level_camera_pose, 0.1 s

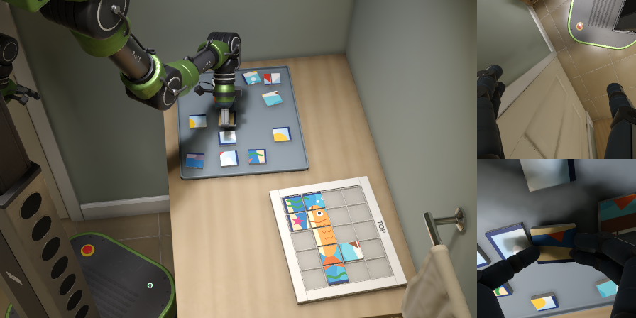R -38 1419 1251, 5 100 5, 5 -5 100, 38, tips 0 -28 129, 12 27 131, -12 27 131. L -616 1339 1191, 9 98 19, -45 21 -87, 126, tips 0 75 145, 12 -74 147, -12 -74 147. Base. Camera 2253, 0 79 61, 100 0 0
R491855563505600505505495600038t500500500i500500500m500500500 L346835548509598519455521413126t500500500i500500500m500500500 B500500500

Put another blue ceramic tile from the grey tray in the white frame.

R499849546513598513550482585023t500506497i500495499m500495499
